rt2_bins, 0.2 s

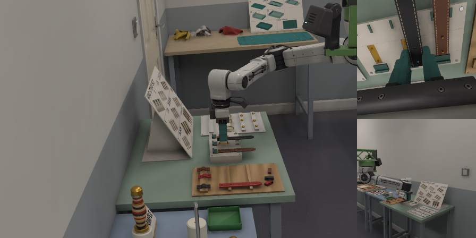R 825 104 63, 0 0 -100, -22 98 0, 24. Base. Camera 490 1775 805, 27 -89 -36, -96 -26 -9

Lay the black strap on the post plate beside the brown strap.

0 130 118 123 128 128 128 197 128 128 128
